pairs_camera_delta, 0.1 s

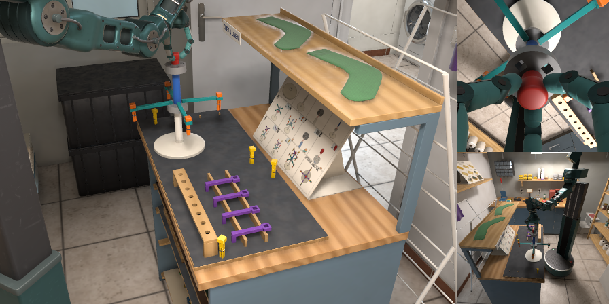R -169 -308 1483, 0 86 50, 69 37 -62, 25, tips 0 -21 151, 18 10 151, -18 10 151. Base. Camera 834, 1 -86 -51

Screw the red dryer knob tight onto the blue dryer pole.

position x=+0 y=+0 z=+0 rotation rx=+0.1 ry=+21.0 rz=+12.3 grip=-15 thumb thumb_x=+0 thumb_y=+7 thumb_z=-3 index index_x=-9 index_y=-5 index_z=-4 middle middle_x=+9 middle_y=-5 middle_z=-4 | base forward=+0 left=+0 turn_left=+0.0
